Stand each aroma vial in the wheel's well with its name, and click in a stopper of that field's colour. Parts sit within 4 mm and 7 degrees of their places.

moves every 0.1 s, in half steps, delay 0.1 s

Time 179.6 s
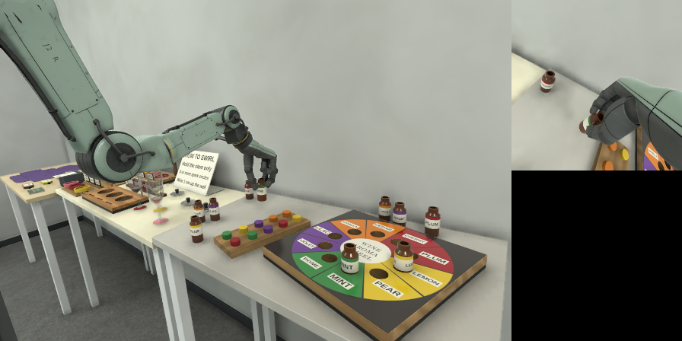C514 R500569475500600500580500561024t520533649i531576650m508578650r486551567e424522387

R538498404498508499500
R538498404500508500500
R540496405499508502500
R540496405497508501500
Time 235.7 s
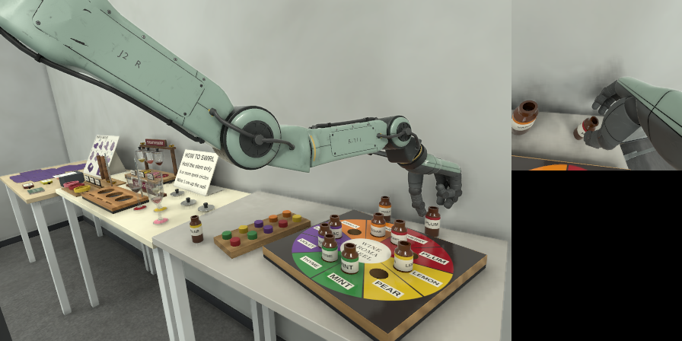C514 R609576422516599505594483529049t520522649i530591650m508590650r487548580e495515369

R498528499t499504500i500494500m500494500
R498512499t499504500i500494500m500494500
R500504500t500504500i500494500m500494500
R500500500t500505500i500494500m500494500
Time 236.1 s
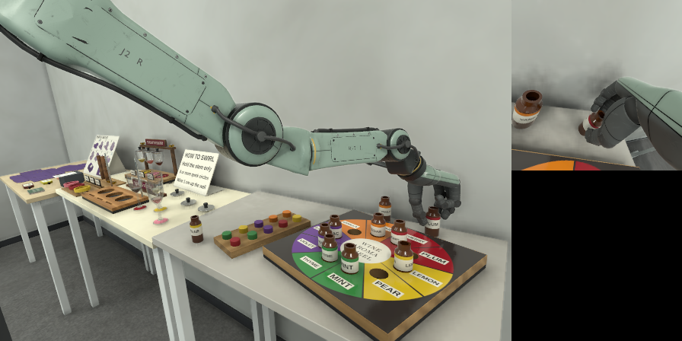C514 R609582422517598505594483529037t519526649i530583650m508582650r487548580e496513370

Rt500505500i500494500m500494500
Rt500505500i500494500m500494500
Rt500500499i500494500m500499500
Rt500503499i500498499m500498498
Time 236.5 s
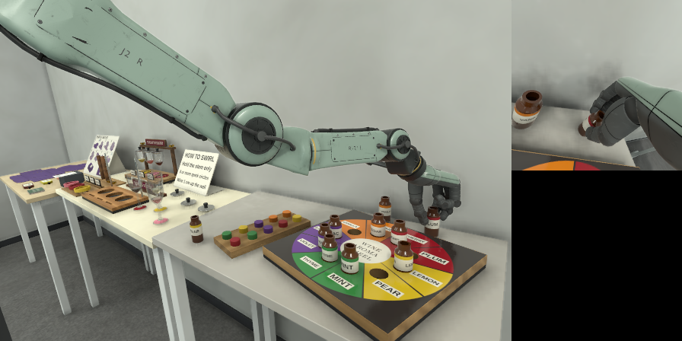C514 R609582422517598505594483529027t519530649i531576651m508576651r487548580e496513370

Rt501508499i500498499m500496498r500501499
Rt501511499i500498499r500500496
hold
Rt501508498r500500496
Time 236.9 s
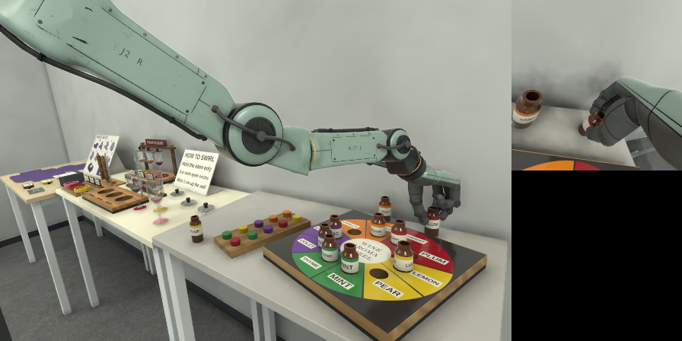C514 R609582422517598505594483529026t520531649i531576650m508576650r487548577e496513370

Ri499496499m499495498r500500497
Rr500500497
Rr500501497
R500492500
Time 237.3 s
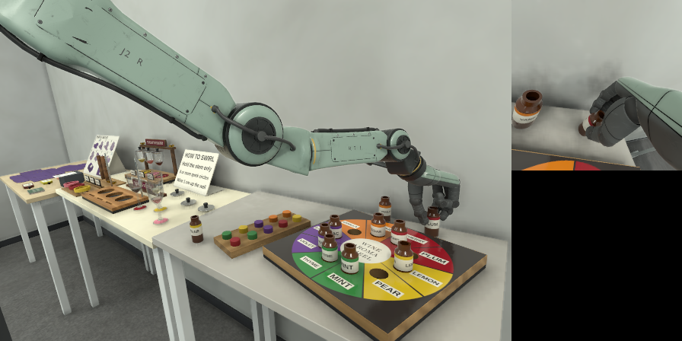C514 R609582422517598505594483529026t520531649i531576650m508576650r487548573e496513370

R500480500m500496499r500501497
R495464496
R489446491500502500500
R483436483r500501498
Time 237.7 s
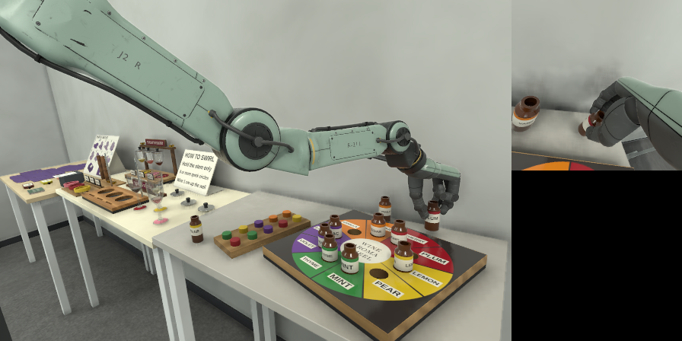C514 R608576421517598505594483529026t520530649i531576650m508576650r487550570e494515369

R472442471500504500500t500510498m500495498
R463454460499506502500t500511498i499495498r500502499
R457462452499508502500
R448466444500508500500
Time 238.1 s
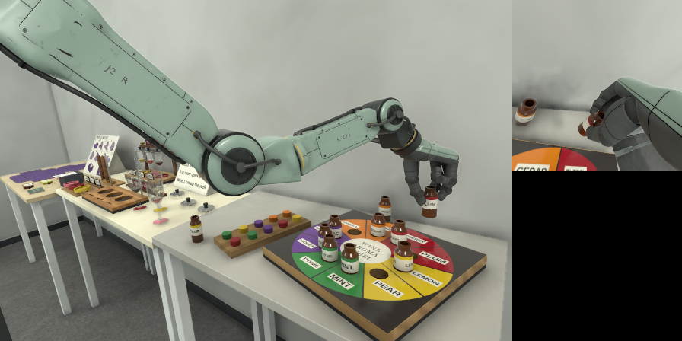C514 R601564415517598505595482525025t519531649i530575650m508576650r487551568e488524365

R439470433499510502500
R433472428499510502500
R433476428499510502500
R436500431499512502500
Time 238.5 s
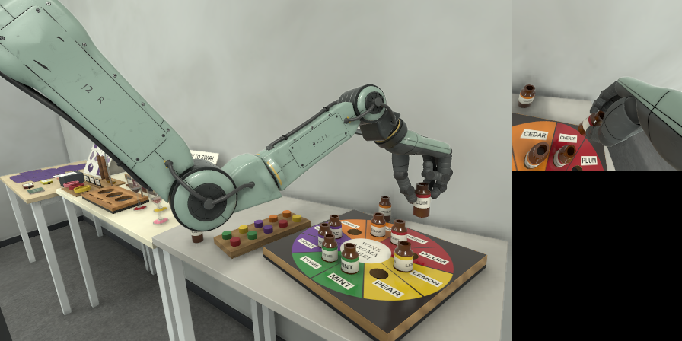C514 R588557400518598503597482518025t519531649i530575650m508576650r487552568e476534358

R443526437499510502500
R459554456500506503500
R478570476500504503500
R492558491
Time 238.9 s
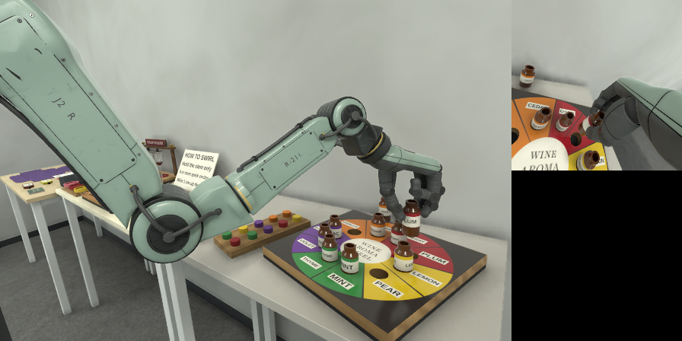C514 R577565389517598503598482512025t519531649i530575650m508576650r487552568e463542350

R498534496
R500516500
R500508500
R500502500
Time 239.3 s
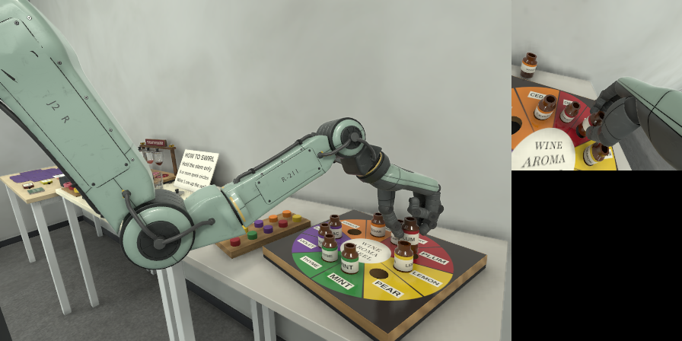C514 R576572388517599502598483512025t519531649i530575650m508576650r487552568e460544349

hold
hold
R501508498
R500516497
R500522497
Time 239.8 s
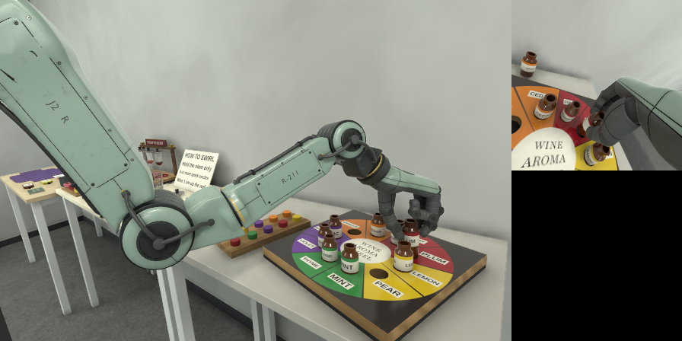C514 R576573388517599502598483512025t519531649i530575650m508576650r487552568e460544349

R498524499
R500524500
R499522502
R500512500
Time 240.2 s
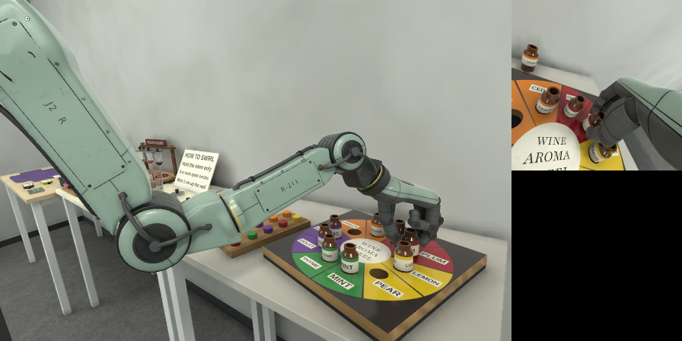C514 R576579388517599502598483512025t519531649i530575650m508576650r487552568e459544348

hold
R500500500
hold
hold
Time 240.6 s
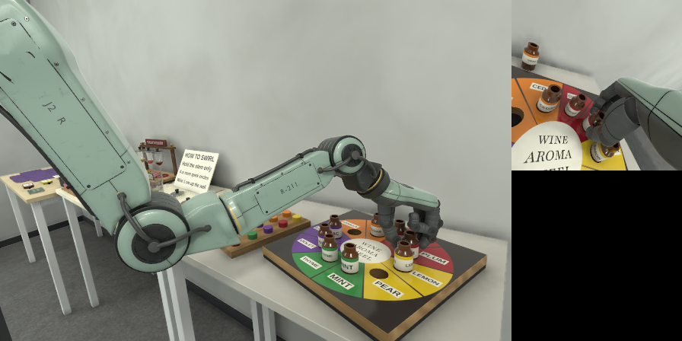C514 R576579388517599502598483512025t519531649i530575650m508576650r487552568e459544348

hold
R500502500t500506499i500498500m500498500
Rt501500500i500499500m500499500
Rt500499500i500501500m500501500
Rt500499500
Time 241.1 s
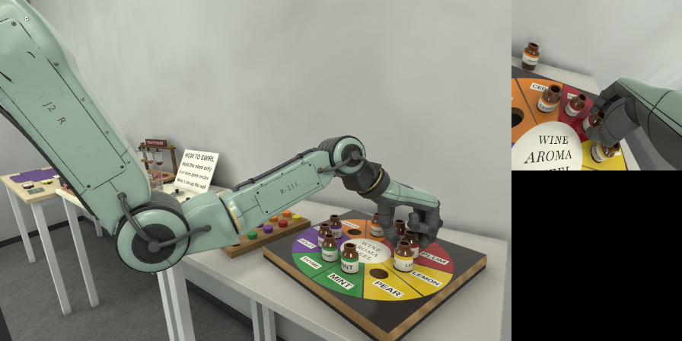C514 R576579388517599502598483512027t520530649i531576650m508576650r487552568e459544348

Rt500499500i500501500m500501500
Rt500499500i500501500m500501500
Rt500495500i500505500m500505500r500500501
Rt500493500i500511500m500511500r500498505
